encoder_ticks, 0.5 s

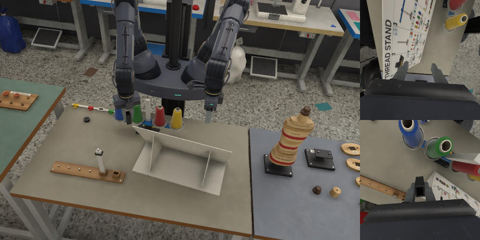R joints -38 38 -33 108 0 42 -21, 434 -139 199, 0 0 -100, -52 86 0, 22. L joints -17 24 -15 92 -16 67 -80, 477 223 318, 0 0 -100, -100 0 0, 60. Torso joints 569. Base. Camera 1329 175 1099, -71 -6 -70, -14 99 6
1620,2478,1669,3279,2046,2526,1805,22,1858,2322,1883,3090,1870,2811,1133,60,569,0,0,2048

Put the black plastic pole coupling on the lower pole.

1548,2375,1708,3338,1963,2584,1710,0,1858,2322,1883,3089,1870,2811,1133,60,569,0,0,2048
